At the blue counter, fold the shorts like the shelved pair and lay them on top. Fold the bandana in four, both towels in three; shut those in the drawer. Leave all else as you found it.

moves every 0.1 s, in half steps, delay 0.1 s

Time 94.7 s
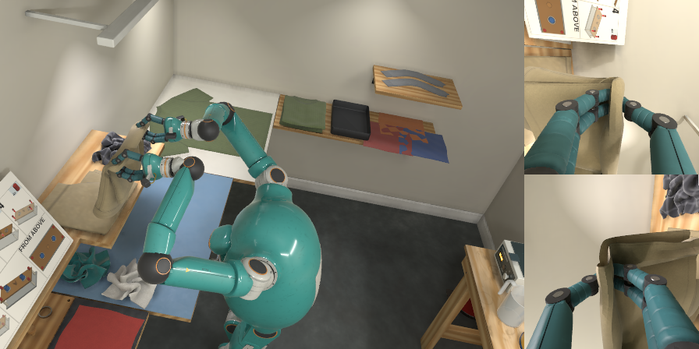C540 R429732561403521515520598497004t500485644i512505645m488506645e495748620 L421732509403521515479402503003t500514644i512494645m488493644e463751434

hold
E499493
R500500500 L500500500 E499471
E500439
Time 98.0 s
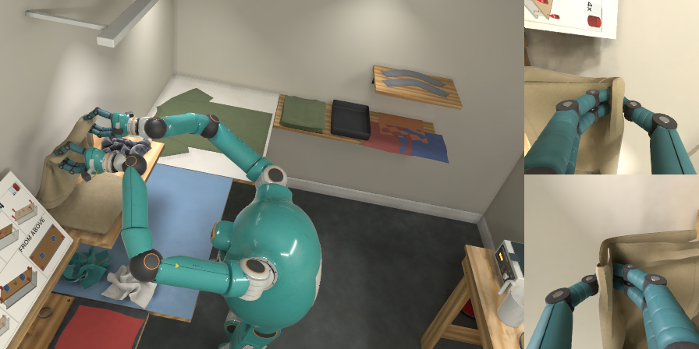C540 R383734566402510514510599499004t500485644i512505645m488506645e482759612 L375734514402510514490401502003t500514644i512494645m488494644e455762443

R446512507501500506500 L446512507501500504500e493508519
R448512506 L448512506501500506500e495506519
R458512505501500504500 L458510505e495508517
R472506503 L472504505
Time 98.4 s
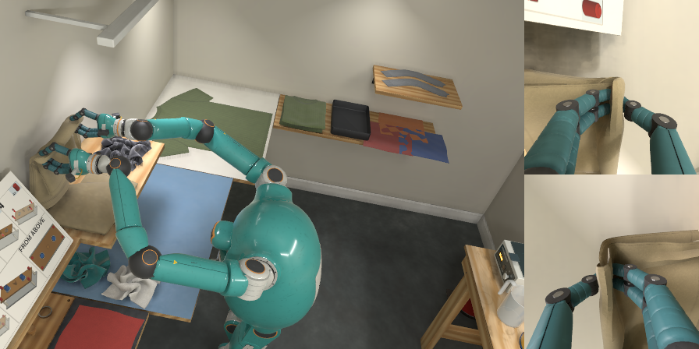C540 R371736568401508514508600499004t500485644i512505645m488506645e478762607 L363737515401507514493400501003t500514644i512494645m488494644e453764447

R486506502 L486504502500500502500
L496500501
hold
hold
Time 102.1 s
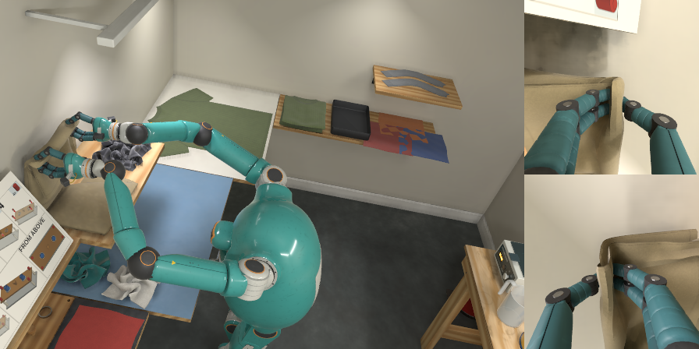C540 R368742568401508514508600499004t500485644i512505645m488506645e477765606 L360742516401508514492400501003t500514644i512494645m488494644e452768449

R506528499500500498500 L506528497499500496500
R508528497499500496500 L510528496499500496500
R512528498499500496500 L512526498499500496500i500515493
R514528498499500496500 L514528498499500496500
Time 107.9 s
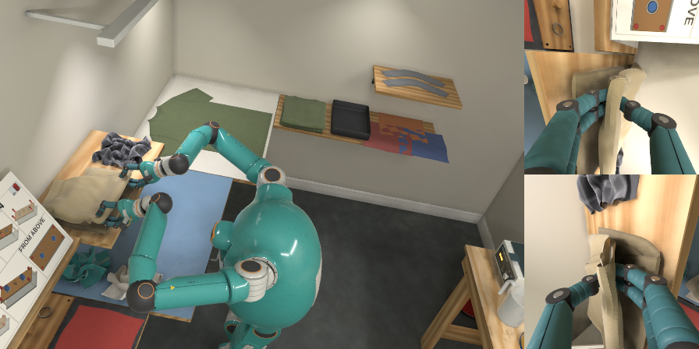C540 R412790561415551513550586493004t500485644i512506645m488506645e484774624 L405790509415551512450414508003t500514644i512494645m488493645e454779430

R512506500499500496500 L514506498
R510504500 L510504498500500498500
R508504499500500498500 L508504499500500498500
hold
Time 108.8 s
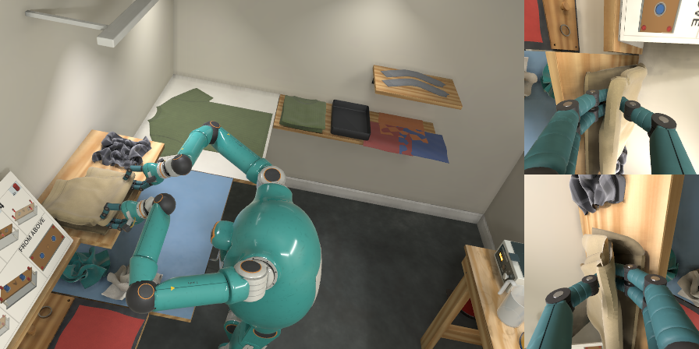C540 R415792561416553512552585492004t500485644i512506645m488506645e485774624 L408792509416553512448415508003t500514644i512494645m488493645e455779430

R500496500500500498500t500487502i500521502m500520502 Lt500514501i500480501m500480501
Rt500485502i500521501m500521501 L500498500t500516502i500479501m500480501
Rt500487501m500516500 Lt500513502i500484501m500485501
R500498500t500495501i500506500m500506500 L500498500500500498500t500505500i500493500m500494500
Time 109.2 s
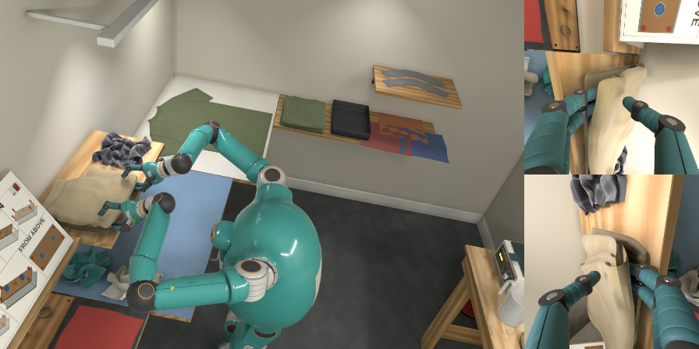C540 R415791561416554512553584492034t500473645i512525647m488525647e485774624 L408791509416553512447415508035t500527645i512475646m488475646e455779430

Rt500499500 Lt500501500i500498500m500499500
R500498500500500498500 L500498500
R502498500m500501500 Li500501500
Rm500501500 L500496500
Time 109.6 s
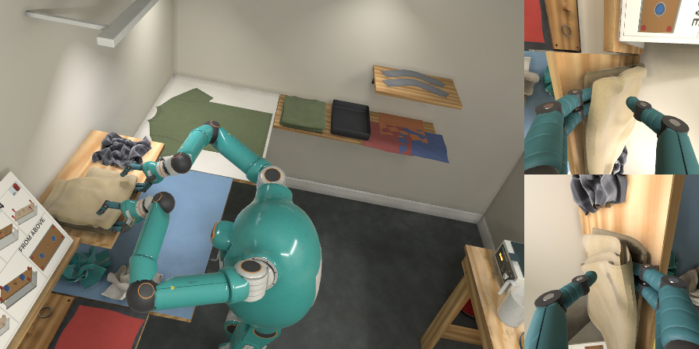C540 R415791561417554512554584492040t500471645i512528647m488528647e485774624 L408791509417554512446416508041t500529645i512471646m488471646e455779430

R500498500
hold
Rm500499500 L500500500500500498500
hold
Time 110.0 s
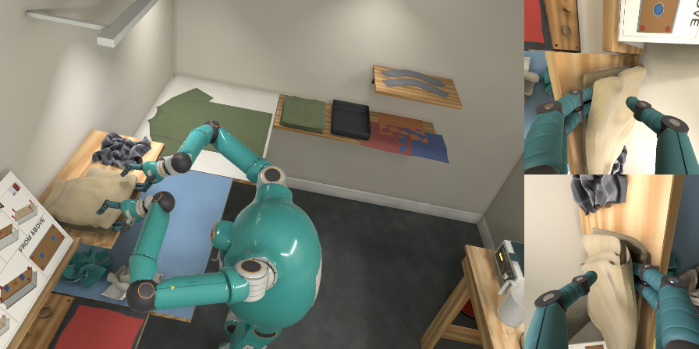C540 R415791561417554512554584492040t500471645i512528647m488529647e485773624 L408791509417555512446416508041t500529645i512472646m488471646e455778430

hold
R506500499 L506500499
R512500498 L514500498
R520498497 L520500497e503492493
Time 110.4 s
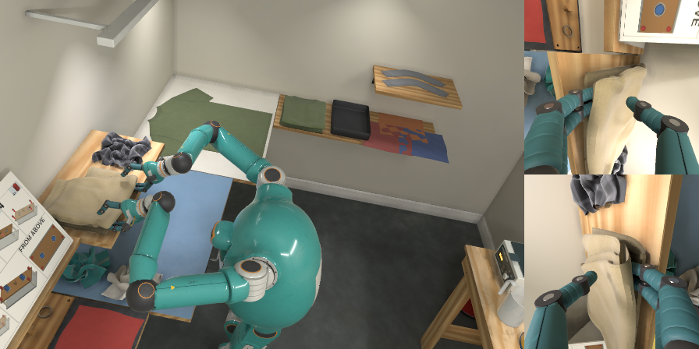C540 R416791561417554512554584492040t500471645i512528647m488528647e485773624 L408791509417555512446416508040t500529645i512472646m488471646e455778430

R526500498 L526500496502500502500
R526500498 L528500495
R526500498500498498500 L528500495
R526498496 L526500496
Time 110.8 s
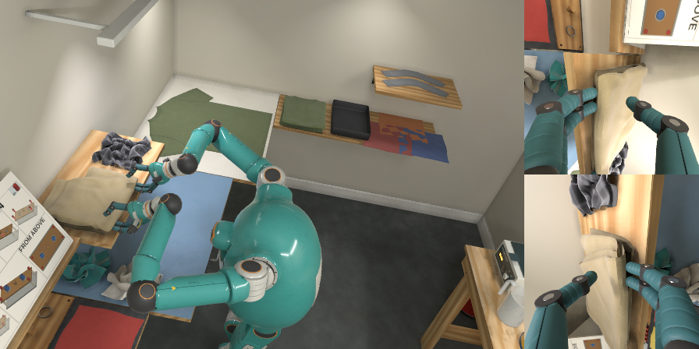C540 R421791560417554512554584492040t500471645i512528647m488528647e485773624 L414791508417554513446416507040t500529645i512472646m488472646e455777429

R526498496500500500500 L526500496
R528500495 L526498496
R528500495 L526498496
R526498496 L528500495e504486499
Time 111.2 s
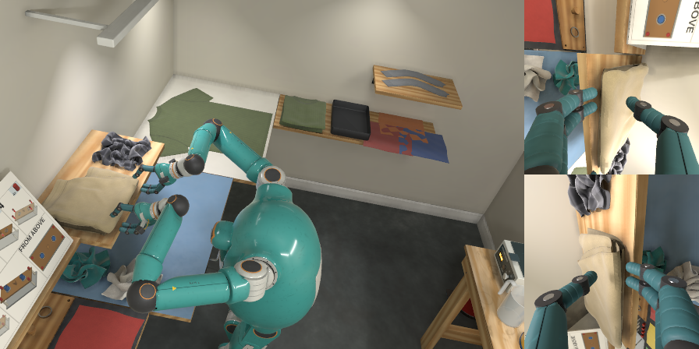C540 R427790559417554512554584492040t500471645i512528647m488528647e486772625 L420790507417554513446416507040t500529645i512472646m488472646e456776428

R526498496 L528498495e506478499
R528498497 L526498496e506476499
R528498497 L526500496e506478499
R526496496e506484497 L526498496e508476499
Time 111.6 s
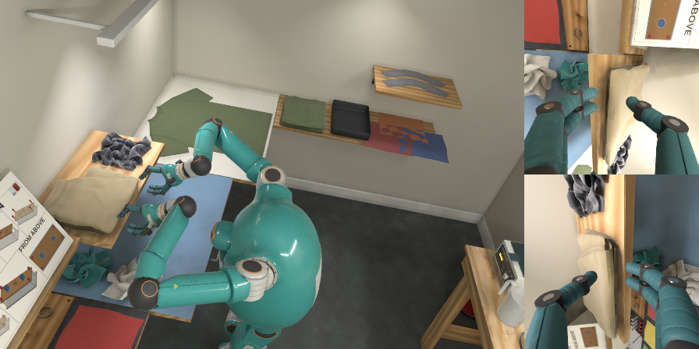C540 R433790558417555512554584492040t500471645i512528647m488528647e486771625 L425790506417554513446416507040t500529645i512472646m488472646e456773428

R524498496e508476499 L526498496e508476501
R522500496e510476498 L522498496e508478501
R516500497e506482499 L516500497e506484501
Re506488499 Le504488501
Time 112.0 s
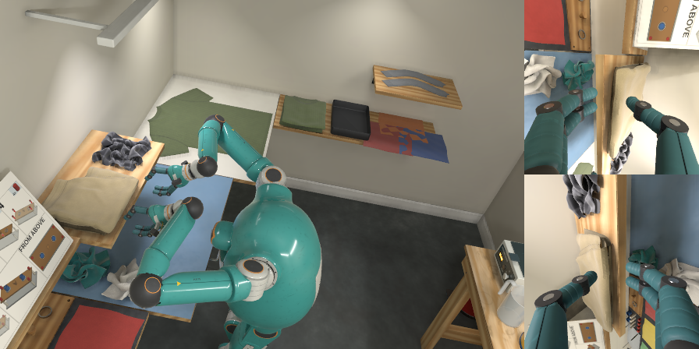C540 R438790558417554512554584492040t500471645i512528647m488528647e488767625 L431790505417554513447416507040t500529645i512472646m488472646e458768427

hold
hold
R500500500
Rt500498500i500502500m500502500 L500500500498500500500t500502500i500498500m500498500
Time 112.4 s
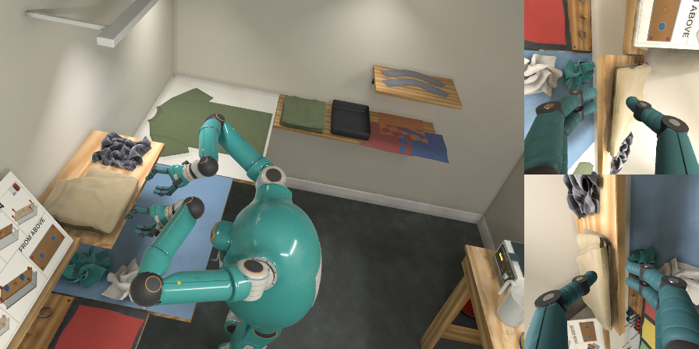C540 R439789558417555512554584492040t500471645i512528647m488528647e488765625 L431790505417554513446416507040t500529645i512472646m488472646e459767427

R498496500496504499500 L498496500494504501500
R494492501489510496500 L494492503488508500500
R492488501483516495500e503486493 L492488501482512499500
R488484502477520494500e507476495 L490484502476516500500
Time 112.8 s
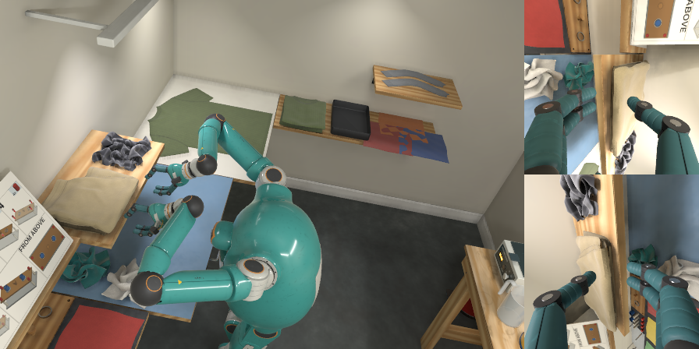C540 R438788558419557513555582485043t500469645i512530647m488530647e488765624 L430789506417555512447417515044t500531645i512470646m488470646e459766427

R488480502474520492500e505480495 L488480502474518500500
R488484502474520492500e499492496 L486484502474518500500
R486480500474520492500 L488482502474518500500
R486480500474522492500 L488482502474520500500
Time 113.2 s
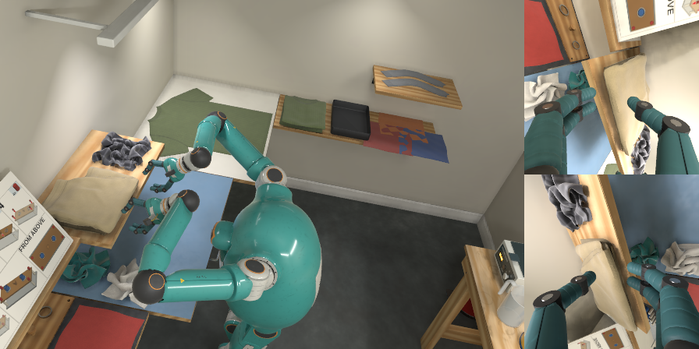C540 R436785558424564513555574461044t500469645i512530647m488530647e489761623 L428785506419557512450422538044t500531645i512470646m488470647e460763427

R488484502474522492500 L488482502474520500500
R488482502475520494500e504488497 L488482502474518500500
R487482504475520494500e510478498 L487482504474518500500
R485484505476522492500e505484495 L485482505474518500500
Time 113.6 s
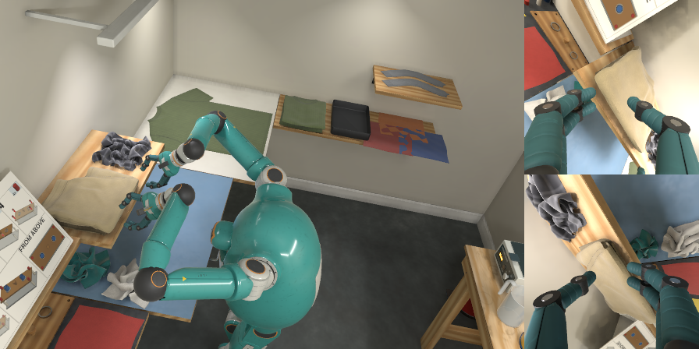C540 R432780558431571511550559437044t500469645i512530647m488530647e489759622 L425780506421561512458434562044t500531645i512470646m488470646e461759427

R484486503478524491500 L484484503474518500500
R484488501478524491500 L484484503476520500500
R484490503480526491500 L482490503476520500500
R484490503482526491500 L482486503476520502500
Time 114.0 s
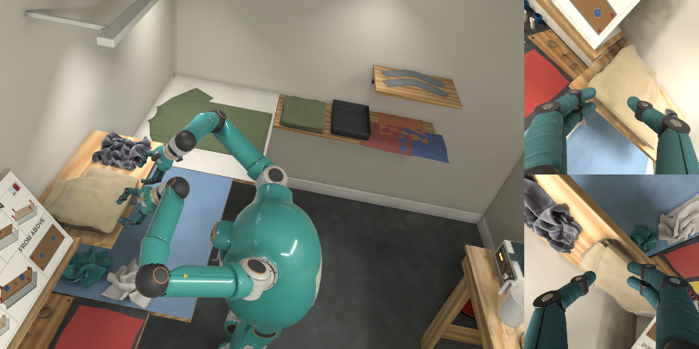C540 R429778559438578511541544420044t500469645i512530647m488530647e488757619 L421777507423563511468448579044t500531645i512470646m488470647e462757428

R482490503483526493500e497484484 L482486503478522502500
R482492503483526493500e504476485 L480486503478522500500
R483490505482528491500e499482484 L480486503476520500500
R482490503482528491500 L481488505476520500500
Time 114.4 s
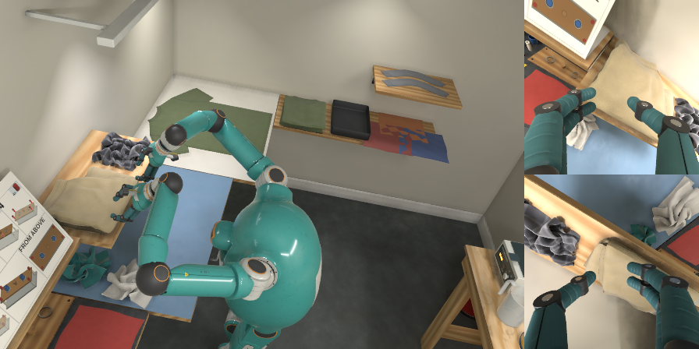C540 R426775560446583512525530408044t500469645i512530647m488530647e487754615 L417774508425565512482463591044t500531645i512470646m488470647e463755429

R482494503482526491500 L478490504476520500500
R482492503483526493500 L480486503476520502500
R483490505483528493500 L480486503476522500500
R483492505482528491500e497488484 L481488505476522500500
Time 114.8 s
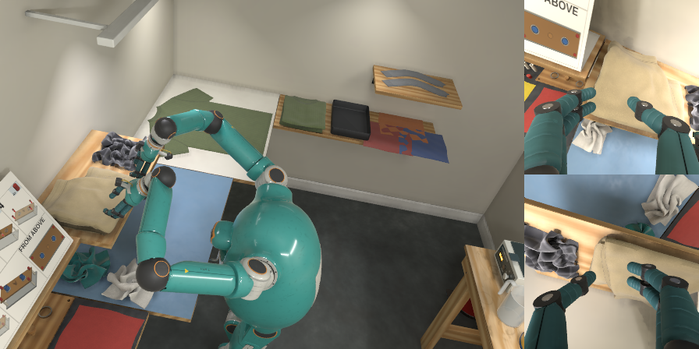C540 R422774561454588510507515401044t500469645i512530647m488530647e485753611 L413771508427568511497481598044t500531645i512470646m488470647e462754431

R482492503482526491500e501480484 L481488505476520500500
R482492503483526493500e500486486 L480488503478520502500
R487492504485522494500 L484488503482516501500
R490496502489514496500 L488492502488512500500
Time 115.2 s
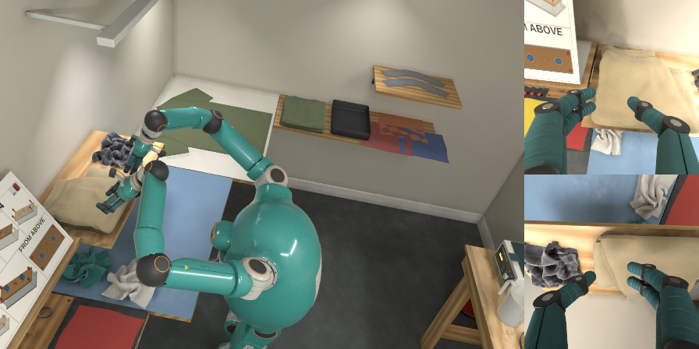C540 R419773561461592507490504401044t500469645i512530647m488530647e485751609 L409769509428569510510496599044t500531645i512470646m488470647e462753433

R494498501495508497500 L494496503494506501500
hold
hold
L502500498500500500500
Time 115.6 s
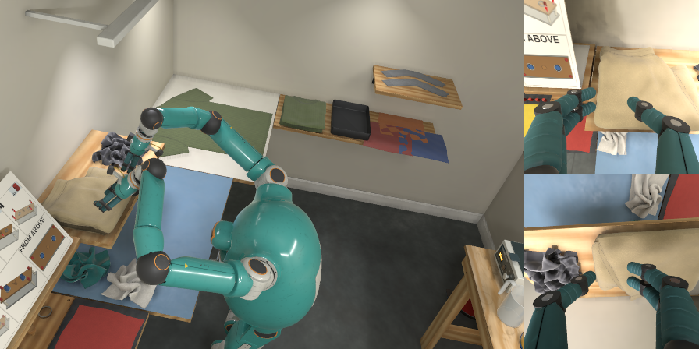C540 R418772561464593506485500401044t500469645i512530647m488530647e484751607 L408769509429569510514500599044t500531645i512470646m488470647e462752435

hold
L500500500 B500498500
R500500500 B500494500
B500490501
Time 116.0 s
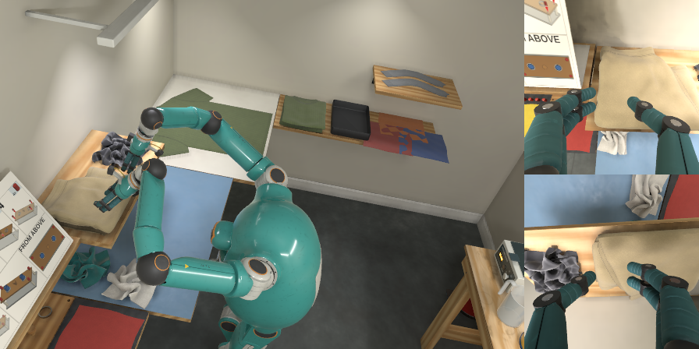C540 R418772562463593506485501401044t500469645i512530647m488530647e484751607 L408769509429569510514500599044t500531645i512470646m488470647e462752435

B499486501
B499482501
B499478501
B499475502
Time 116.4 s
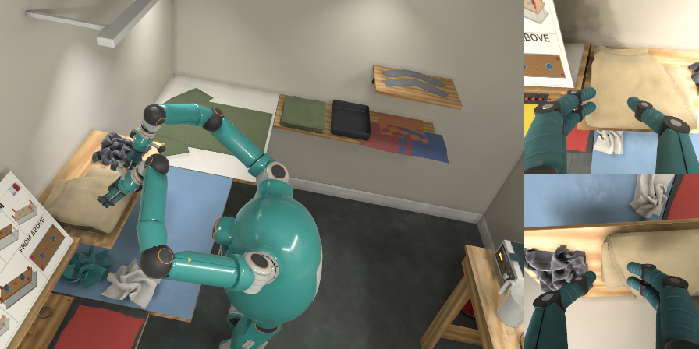C540 R419772569463593506485501401044t500469645i512530647m488530647e485751615 L410768517429569510514500599044t500531645i512470646m488470647e464752443

B499472502
B499470502
B499468502
B499466502
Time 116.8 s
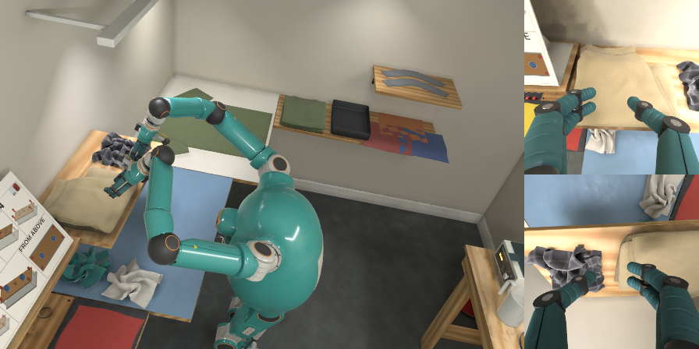C540 R421772580463593506486501401044t500469645i512530647m488530647e487751624 L412769528429569510513500599044t500531645i512470646m488470647e466752451

B498464502
B498463502
B499462502
B499462503
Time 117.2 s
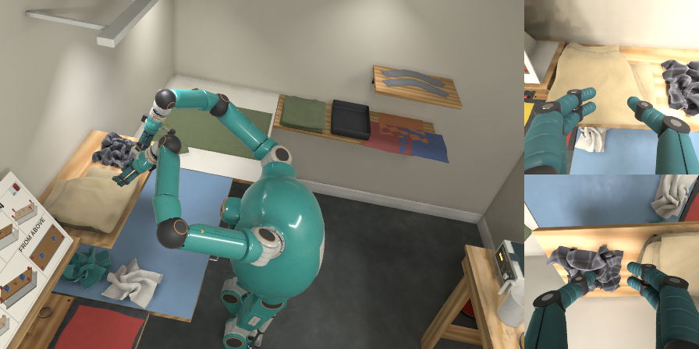C540 R424772595463593506487501401044t500469645i512530647m488530647e489751639 L415768542429569509513500599044t500531645i512470646m488470647e469752466

L498500500 B498462503
B498463502
B499465502
B499467502
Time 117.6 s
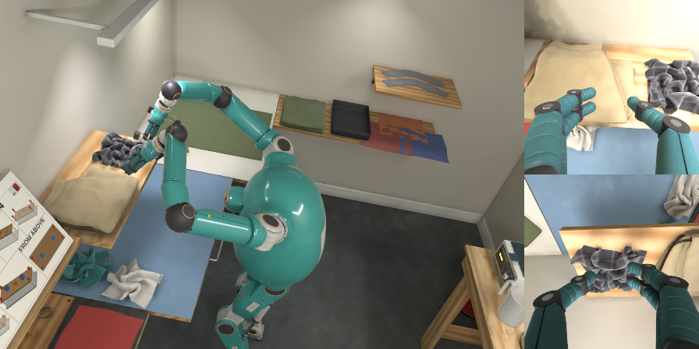C540 R427772610463593505487501401044t500469645i512530647m488530647e491751655 L418768558429569509512500599044t500531645i512470646m488470647e473752482

B499468502
B499470502
B499474502
B499477501
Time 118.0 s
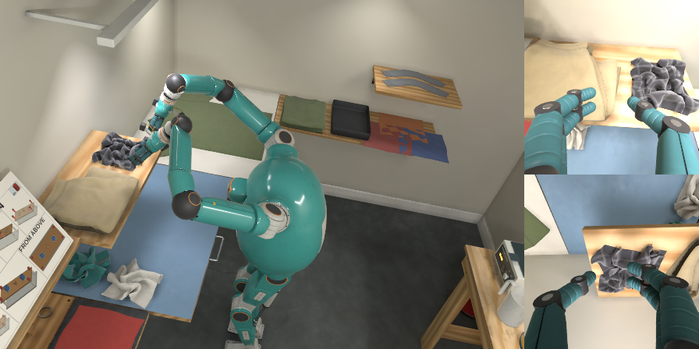C540 R428772623463593505488501401044t500469645i512530647m488530647e493751669 L420768571429569508511500599044t500531645i512470646m488470647e476752496

B499480501
B499484501
B499488501
B500492501
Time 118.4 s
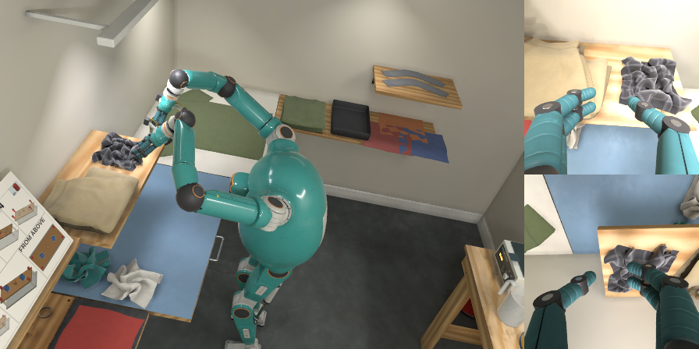C540 R430772631463593505488500401044t500469645i512530647m488530647e495751677 L421768578428569508511500599044t500531645i512470646m488470647e478752504

B500496500
hold
hold
hold
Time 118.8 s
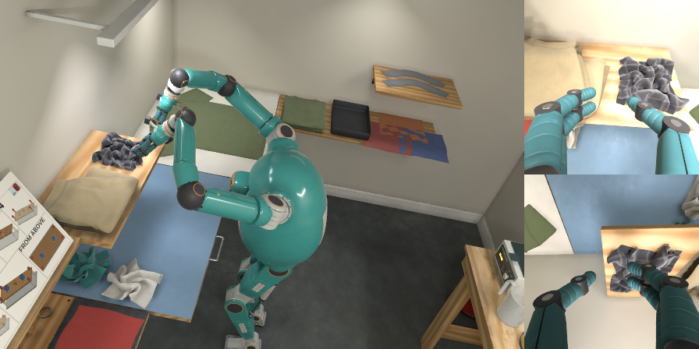C540 R430772632463593505488501401044t500469645i512530647m488530647e495751680 L422768579429569508511500599044t500531645i512470646m488470646e478752506

hold
hold
B502497499
B508491498
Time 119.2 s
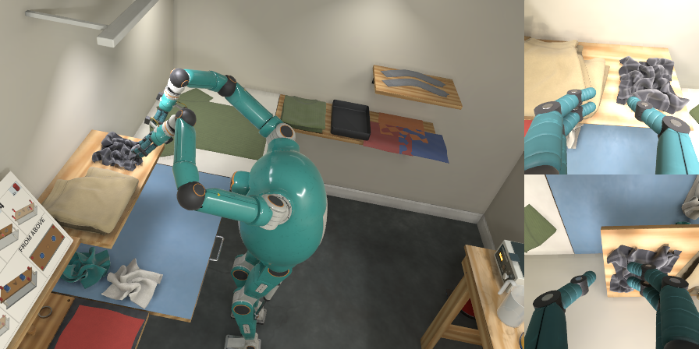C540 R430772632463593505488501401044t500469645i512530647m488530647e495751680 L422768579428569508511500599044t500531645i512470646m488470647e478752507

B515482497
B521475496
B523473495
B521475495
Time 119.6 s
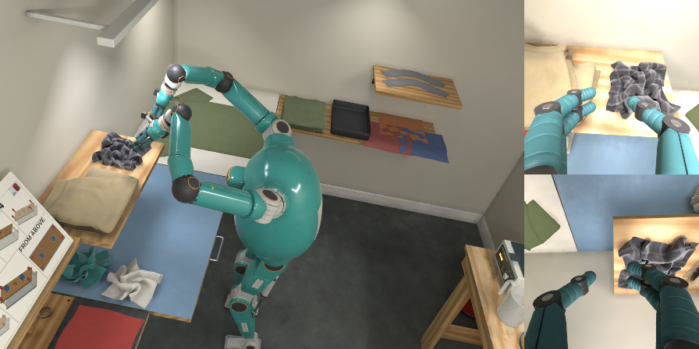C540 R424772642463593505487501401044t500469645i512530647m488530647e491751687 L416768590429569509512500599044t500531645i512470646m488470647e473752514

B515482496
B508491498
hold
hold
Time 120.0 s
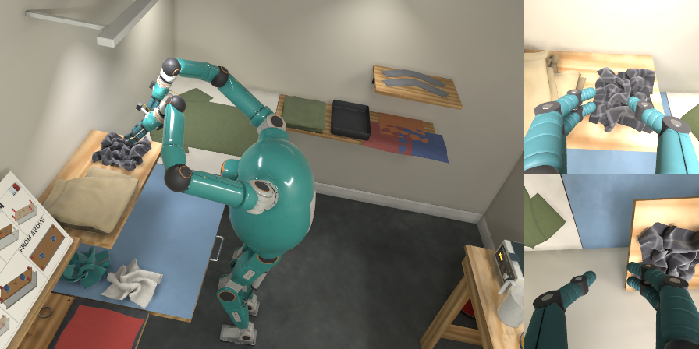C540 R420772652463593505486500401044t500469645i512530647m488530647e486751697 L410768599429570509513500599044t500531645i512470646m488470647e466752525

hold
hold
hold
hold
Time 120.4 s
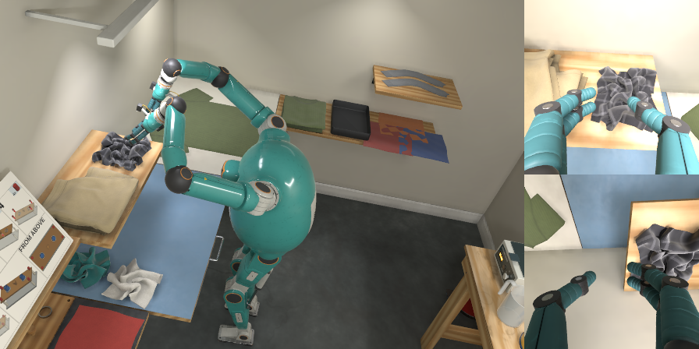C540 R420772650463593506486501401044t500469645i512530647m488530647e486751697 L411768598429569509513500599044t500531645i512470646m488470647e466752524

hold
Rt500501500i500499500m500499500 Lt500499500m500501500
R499502496 L500502498495506497500t500495500i500505500m500505500
R499504494500500498500 L499504496491512493500
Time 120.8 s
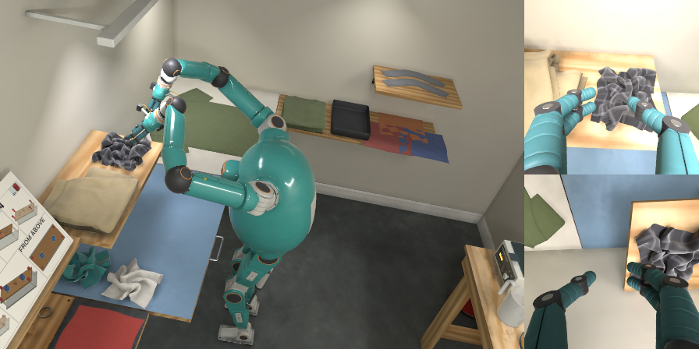C540 R420772650463593506486501401043t500470645i512529647m488529647e486751697 L411769598430570510515501599042t500530645i512471646m488471647e466752524

R498506488 L497508494487518492500t500495500m500505500
R498508484499500496500 L497512492482524489500t500499500i500500501m500501500
R498510484499500496500 L497512490480526487500t500494498i500504499m500504499
R498510484499500496500 L497512490480526487500t500498500i500502500m500502500
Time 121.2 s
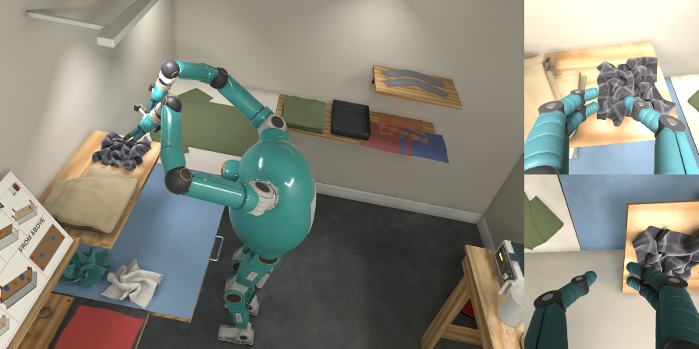C540 R420774648465594505486501401042t500470645i512529647m488529647e485751695 L411771597436576511529510595034t500526645i512474647m488475646e466753523

R498510484499500496500 L497514492482526487500t500496499i500504499m500503499
R498510484499500496500 L497514492482526487500t500501501i500501500m500500501
R498510484499500496500 L497512492480526487500
R498510484499500496500 L497512492480526487500
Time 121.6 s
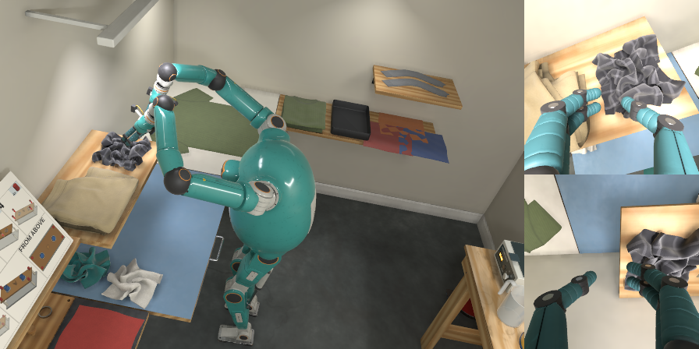C540 R419776644468595505486501401042t500470645i512529647m488529647e483752692 L410774595447584512549519585029t500523645i512477646m488477646e465754524

R498510486499502496500 L497512492480526487500
R498510486499502496500 L497514492480526487500
R500510484499500496500 L497514494480526487500
R500510486497500496500 L495514495482526487500
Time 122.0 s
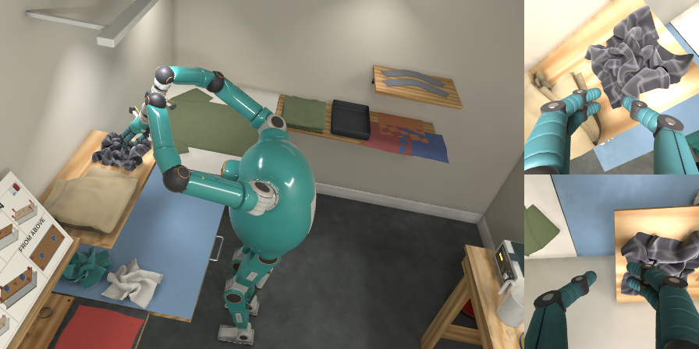C540 R419778641471596505486501401042t500470645i512529647m488529647e482753689 L410777593458590508567525570030t500524645i512477646m488477647e464754527

R498512486497500496500 L495514495486530488500
R498512486499500496500 L497516492488530488500
R498512488499500494500 L497516494490530487500
R498512490499500494500 L495518495492532487500
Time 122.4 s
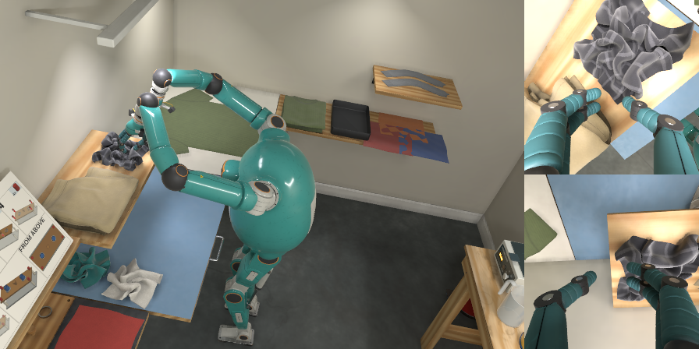C540 R419781638475597504485500401042t500470645i512529647m488529647e480754686 L409780592470595507584524548030t500524645i512477646m488477647e462756530

R499514490499500494500 L495518497492532487500
R498516488499500494500 L495518497490532487500
R498514488499500494500 L495518497490532487500
R500514490499500494500 L495520497492530487500e496498517
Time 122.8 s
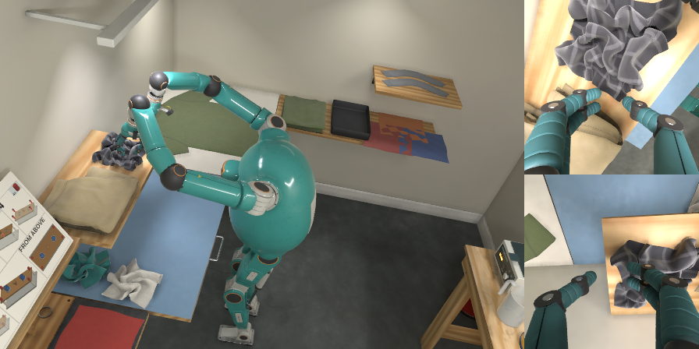C540 R419784635479598503486500401042t500470645i512529647m488529647e479755684 L409784591479598507595518527030t500524645i512477646m488477647e461758532

R500514490499500494500 L495518495492530487500e500492516
R499514490499500496500 L495516497492532487500e497496521
R499516490499500496500 L496518499492532487500e496498525
R499516490499500494500 L493518497492530487500e498496525
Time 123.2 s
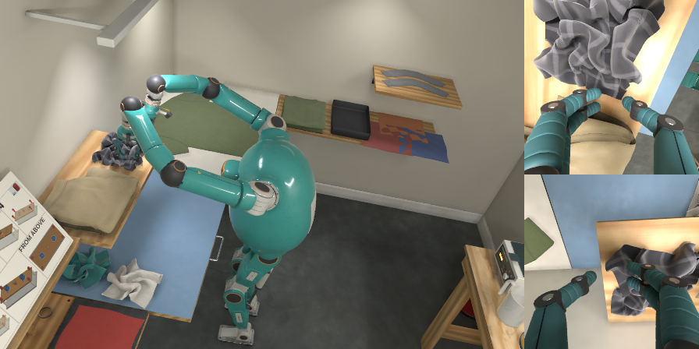C540 R418788633483599502486500401042t500470645i512529647m488529647e477757681 L408789590492600504600508500030t500524645i512477646m488477647e460758538

R499508490 L496512499493524491500e499496522
R499508494499500496500 L498512498495518493500
L500504498497510496500
hold
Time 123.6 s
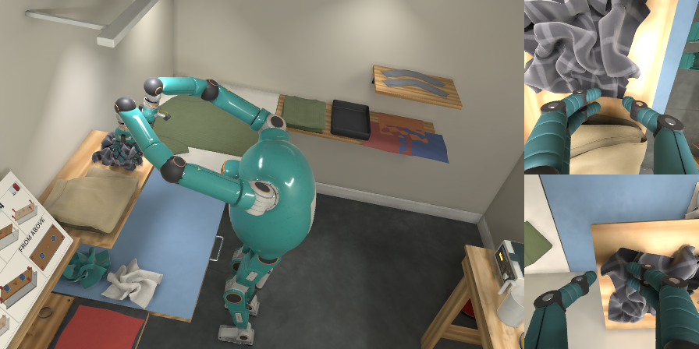C540 R418789632486599502486500401042t500470645i512529647m488529647e477758679 L407791590498600501599502486030t500524645i512477646m488477647e459757541

R500500500
L500500500
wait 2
R500498500
R502496500 L500498498
hold
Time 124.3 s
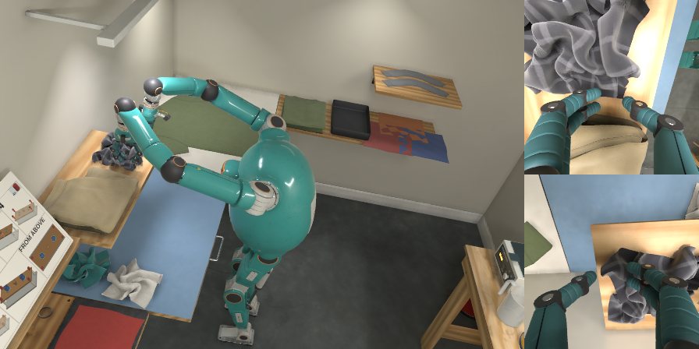C540 R418789632486599502486500401042t500470645i512529647m488529647e476758679 L407791590498600501599502486030t500524645i512477646m488477647e459757541

hold
hold
R500508500 L500506500
R500516500500500498500 L498512498498500498500
R498520500499500496500 L496516499
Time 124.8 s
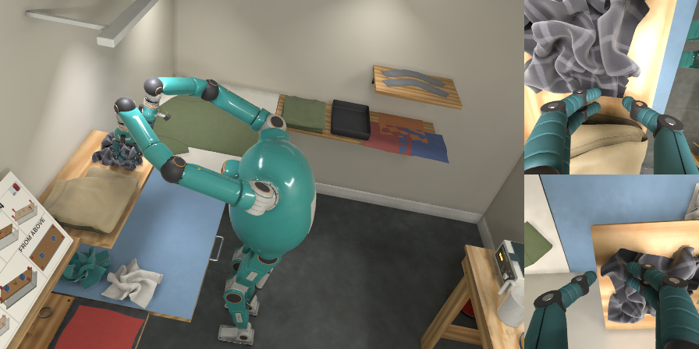C540 R419790631486599502486500401042t500470645i512529647m488529647e476759679 L407791589498600500599502486030t500524645i512477646m488477647e459758541

R498520498 L496516499500500498500
R500520498500500498500 L498516498
R500518498499500496500 L498514498
R500518498499500496500 L498514500
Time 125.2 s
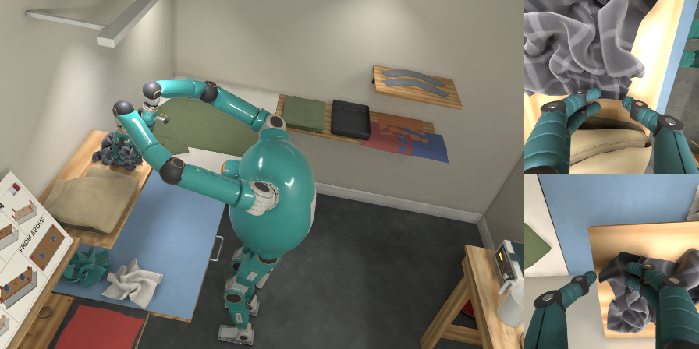C540 R419794631489599502486500401042t500470645i512529647m488529647e475761679 L407795589500600500599500486030t500524645i512477646m488477647e458760541

R500520498499500496500 L498516500
R499520496499500496500 L500516500500500498500
R499518496499500496500 L500516500
L500510500
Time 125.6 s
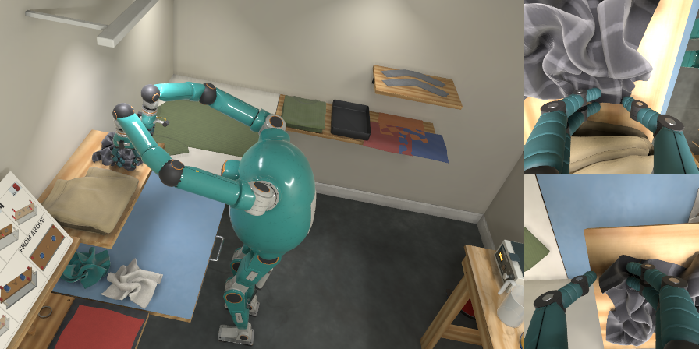C540 R418798631492600501486500401042t500470645i512529647m488529647e474763679 L406798589500600500599500486030t500524645i512477646m488477647e458761540

R500506500
hold
Ri500501501
hold
Ri500502501m500501500 L500502500
hold
R502504500 L498504500
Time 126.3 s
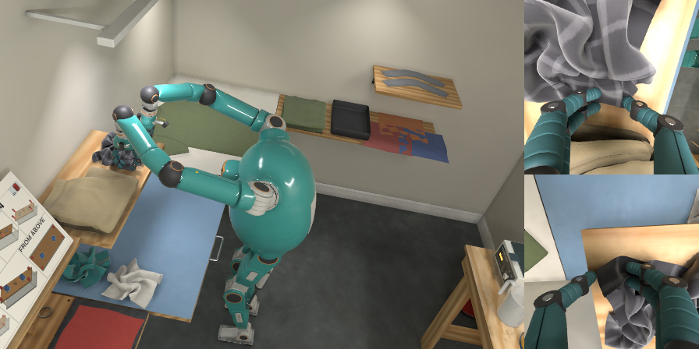C540 R418799630492600500486499401042t500470645i512528646m488529647e474764679 L406799589500600500599500486030t500524645i512477646m488477647e458762540

hold
R500504500 L500504500
Li500499501
Ri500503501
Lt500501500
